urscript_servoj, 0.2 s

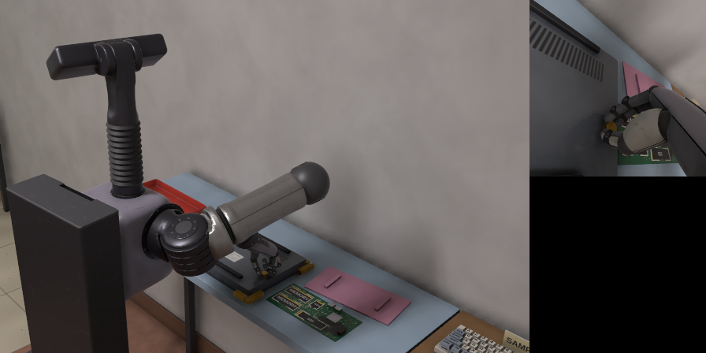R joints 111 25 48 126 61 80 -38, 420 -73 42, 0 1 -100, 80 -60 -1, 9, tips 13 28 104, 20 48 105, 5 51 105, -9 34 52. Torso joints 745. Base. Camera -711 -957 991, 71 56 -43, 63 -78 3
servoj([1.9428, 0.4430, 0.8445, 2.1908, 1.0588, 1.3986, -0.6645])
rq_move(226)
set_thumb([0.013, 0.028, 0.104])
set_index([0.020, 0.048, 0.105])
set_middle([0.005, 0.051, 0.105])
set_ring([-0.009, 0.034, 0.052])
set_torso([0.745])
set_base([0.000, 0.000, 0.0000])

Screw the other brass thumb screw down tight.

servoj([1.8398, 0.3356, 0.9650, 1.9530, 1.4255, 1.6191, -0.3026])
rq_move(255)
set_thumb([0.015, 0.041, 0.099])
set_index([0.018, 0.040, 0.102])
set_middle([0.005, 0.042, 0.101])
set_ring([-0.009, 0.034, 0.050])
set_base([0.000, 0.000, 0.0001])
